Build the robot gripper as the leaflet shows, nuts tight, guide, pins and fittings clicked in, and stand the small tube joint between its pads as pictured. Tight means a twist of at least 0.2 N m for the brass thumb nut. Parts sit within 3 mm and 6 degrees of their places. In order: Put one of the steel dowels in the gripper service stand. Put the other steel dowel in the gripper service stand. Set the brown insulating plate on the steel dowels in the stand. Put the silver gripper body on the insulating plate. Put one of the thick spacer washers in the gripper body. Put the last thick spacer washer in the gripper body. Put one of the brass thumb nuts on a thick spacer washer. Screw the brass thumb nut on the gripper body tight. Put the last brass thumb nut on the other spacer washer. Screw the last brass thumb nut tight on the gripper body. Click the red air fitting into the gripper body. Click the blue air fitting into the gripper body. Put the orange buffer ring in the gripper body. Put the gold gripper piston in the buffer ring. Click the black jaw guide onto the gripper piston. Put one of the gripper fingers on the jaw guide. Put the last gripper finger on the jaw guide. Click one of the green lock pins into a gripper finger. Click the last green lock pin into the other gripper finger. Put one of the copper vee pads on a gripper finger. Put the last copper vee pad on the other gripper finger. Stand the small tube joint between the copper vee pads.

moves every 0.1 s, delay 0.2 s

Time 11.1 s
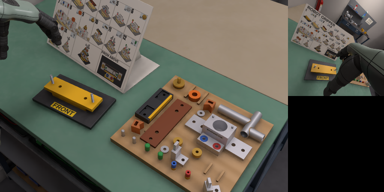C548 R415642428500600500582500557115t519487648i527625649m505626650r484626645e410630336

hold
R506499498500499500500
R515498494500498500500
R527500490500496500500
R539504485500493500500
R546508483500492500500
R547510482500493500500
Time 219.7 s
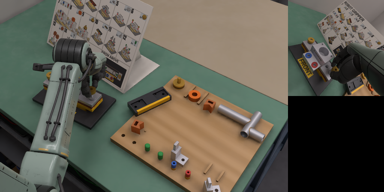C548 R451682426500600500513500599017t520536648i531569650m508575650r487551567e439646313

R500504500
hold
R500501499
hold
R500500500
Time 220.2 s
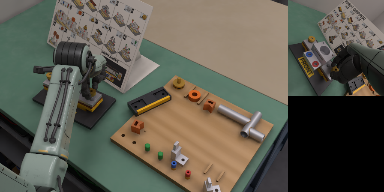C548 R451684426500600500513500599017t520536648i531569650m508575650r487551567e439646312

hold
R500500500
R500502500
R500503500500504500500
R500501500500510500500
R500500500500514500500
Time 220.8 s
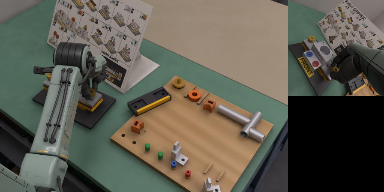C548 R451684426500600500513500599017t520536648i531569650m508575650r487551567e439646312

R500500500500516500500
R500500500500516500500
R500500499500516500500
R500500499500516500500t501513497m500492497
R500500499499516499500t501515496i498493497m500491496
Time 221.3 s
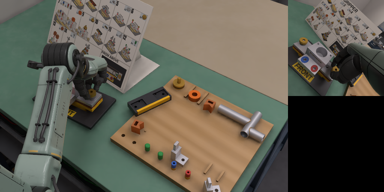C548 R451684426500600501538499593017t519536648i531568650m508575650r487551567e437646312

R500500499499516499500t501517495m500490496
R500500499500516500500i498492497
R501500499500516500500t502517495m499489495
R500500499499515500500
R500500498499512500500t501509498i499496499m500494498
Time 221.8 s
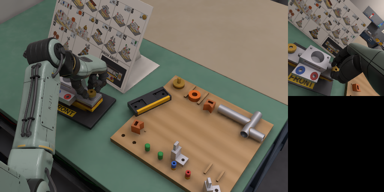C548 R451684426500600501564499577016t519537648i531569649m508576650r487551567e435646315

Rt499500500i500499500m501500500
R500500498t500499500i500500499
Rt500499500i500500499m500501500
Rt500499500i499500500
Rt500499500i499500500m500501500
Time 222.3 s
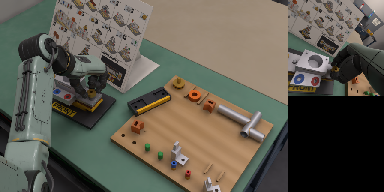C548 R451684426500600501576499565019t519536649i531571650m509577650r487551567e434645318

Rt500495500i499504500m500504500r500500501
Rt500492500i500513499m500508499r500498506
Rt500492500i500517499m499509499
Rt500496500i500511500m499504500r500499507
Ri500502501r500499506
Rt501500500r500499505
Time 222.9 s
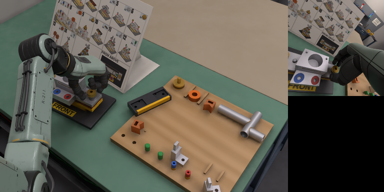C548 R451684426500600500576500565038t519528649i530584649m508586649r487549572e434645318

Rm500499500r500499503
Rr500500502
hold
hold
R503501506
R505502511
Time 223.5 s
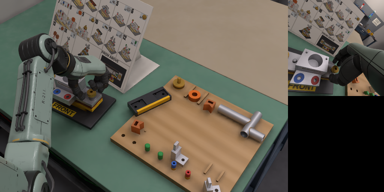C548 R451684426500600500576500565040t520527649i530586650m508586650r487548580e434645318

R505502514
R504500515
R506499514
R510500513
R514500508t499504500
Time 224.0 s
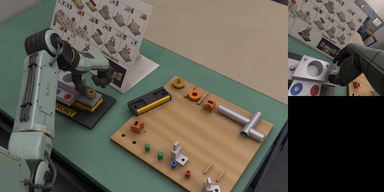C548 R453685432500600500576500565043t520524649i530586650m508586650r487549580e435643323

R517500502
R516500494t496504499
R513500487500500500500
R506501482t492499499
R499502480t492495501
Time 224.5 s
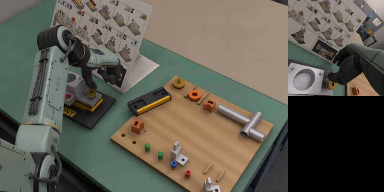C548 R460685434500600500576500565035t525532648i530586650m508586650r487549580e437642326

R492503483t493490502
R485503488t496487502
R481502496t500485502
R481502505t504488502
R486501512t507493501
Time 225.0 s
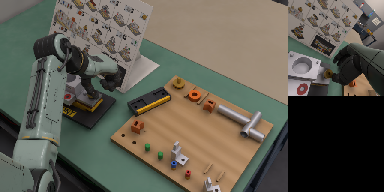C548 R458685427500600500576500565037t511530648i530586650m508586650r487549580e436644320

R493500516t508499501
R502500515t506502500
R509500513t504504500
R513500507t500506499
R515499501t498506499
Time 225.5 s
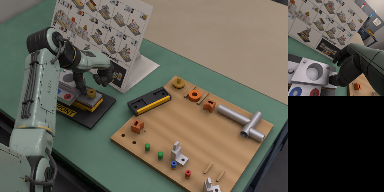C548 R454685434500600500576500565047t521520649i530586650m508586650r487549580e435642325

R515500494t496507499
R513501488t494505499
R508501482t490503500
R501502480t489497500
R492503482t490491501
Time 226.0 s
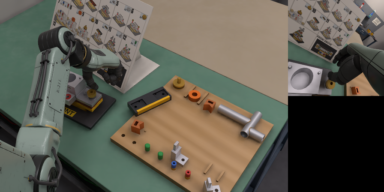C548 R461685433500600501576500565033t526534647i530586650m508586650r487549580e437642325

R484502488t494487502
R481502496t498485503
R481502504t503487502
R486501511t507493501
R493500516t508498501
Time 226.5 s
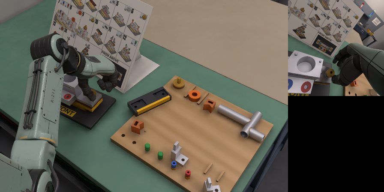C548 R456685427500600500576500565042t510525648i530586650m508586650r487549580e436644319

R502500516t507502500
R508500513t505505500
R513500507t503506500
R516500502t500506500
R515500495t497507499
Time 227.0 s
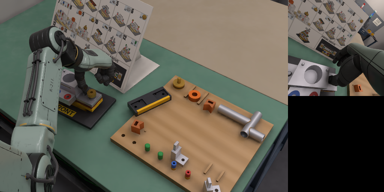C548 R456686435500600500576500565047t522520649i530586650m508586650r487549580e435642326

R513500488t495506499
R507501482t491504499
R500501480t489498500
R492502482t489492501
R485503487t492487502
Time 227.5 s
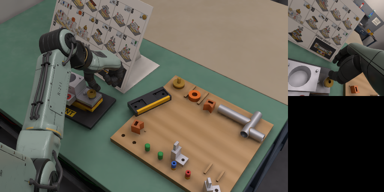C548 R462685431500600501576499564029t525538647i530586650m508586650r487549580e437643324

R480503495t497484502
R481503503t502484502
R487501505t507489502
Rt509496501
Rt506502500
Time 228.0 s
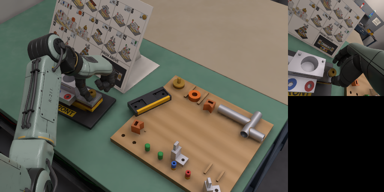C548 R455686428500600500576500565045t512521648i530586650m508586650r487549580e435644320

R501500499t503506500
Rt501506500
Rt500505500
R499500504t500505499
R498500511t500506499
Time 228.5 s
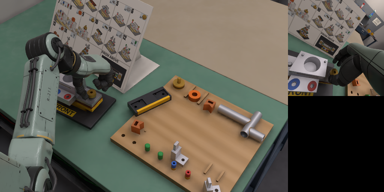C548 R454686428500600500576500565044t520523649i530586650m508586650r487549580e435644320

R500500515
R505500516t501508499
R511500512t500509499
R516500506
R517500499t498506499
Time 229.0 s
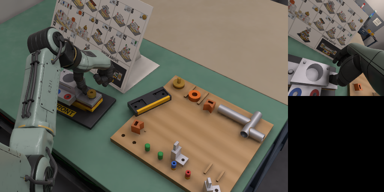C548 R455686434500600500576500565043t521524649i530586650m508586650r487549580e435642325

R515500491t496504499
R510501485t495500500
R502501482t495496501
R495502483t495493501
R488502486t497489502
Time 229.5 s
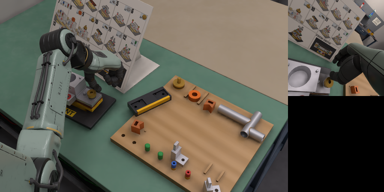C548 R462685431500600501576500565030t521536647i530586650m508586650r487549580e437643324

R483502492t499486502
R480502501t503484503
R482502509t507487502
R488501515t510494501
R497500517t508500500
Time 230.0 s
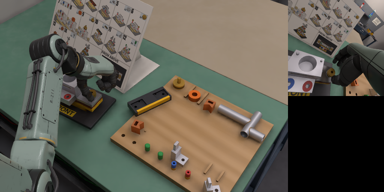C548 R456686427500600500576500565044t512523649i530586650m508586650r487549580e436644319

R505500515t503503500
R511499510t500505500
R515500504t498506500
R516500499t497510499
R515501492t494512498
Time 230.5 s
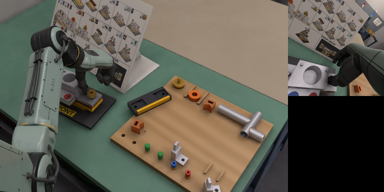C548 R456686435500600500576500565050t523517650i530586650m508586650r487549580e435642326

R512502485t491509498
R507502480t488505499
R498501480t488497500
R488502484t491492501
R482502492t495489502
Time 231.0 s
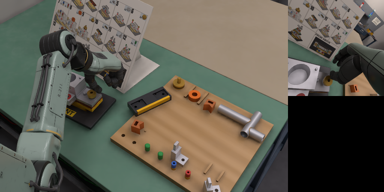C548 R462685430500600501577500564029t520538647i530586650m508586650r487549580e437643323

R480502501t500488502
R484501509t505489502
R489500514t508494501
R497500517t511499501
R504500516t509504501
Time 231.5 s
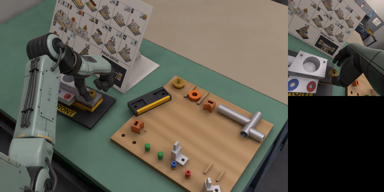C548 R454686429500600500576500565046t510521648i530586650m508586650r487549580e435644320

R511500512t506507500
R515500505t503508500
R516499498t501510499
R516500492t499515498
R514500488t495519498
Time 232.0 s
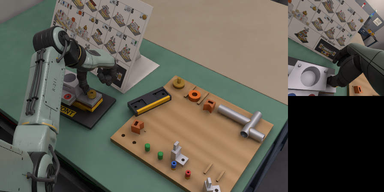C548 R457686435500600500576500565052t525514650i530586650m508586650r487549580e436642327

R510501483t492520498
R503501480t487514498
R494502480t484502500
R483503486t483493501
R476503495t485485503
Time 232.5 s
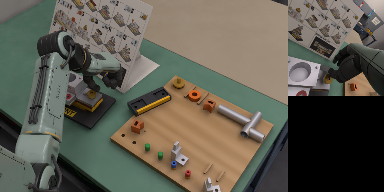C548 R461685429500600501577499564023t528543645i530586650m508586650r487549580e437644322

R476503499t492478504
R480505497t497473506
R486507495t505468507
Rt510470506
Rt510492502
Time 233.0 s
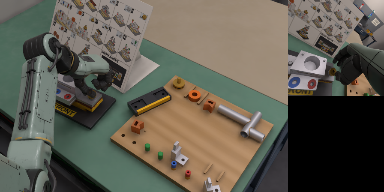C548 R453685426500600500576499565032t506535646i530586650m508586650r487549580e435644319

R501500500t508505500
Rt505509500
Rt502507500
R499500499500498500500t501502500i500497500m500498500
R499500500500487500500t500504500i500496500m500496500
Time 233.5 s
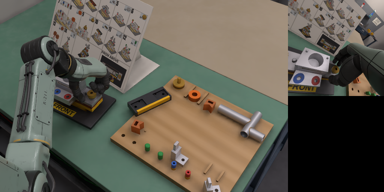C548 R452686426500600500576500565043t519524649i530586650m508586650r487549580e434645318

R500500500500474500500i500498500m500499500
R501500499500469500500t501516497i500493498m500494498r500500498
R501500499500468500500t500502500i500499500m500499500r499500500
R500499500501469501500t501506499i500497500m500497500r500500499
R500499500501471501500t500495501i500503501m500501501r500500501
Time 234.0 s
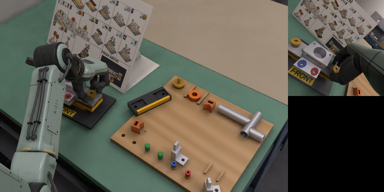C548 R451687426501600499546500589026t520535648i530579649m508581649r487549579e436646313

R500500500501481500500
Ri500502500
R500500500500499501500
Rt500502500i500498500m500499500
Rt500506500i500495500m500496500
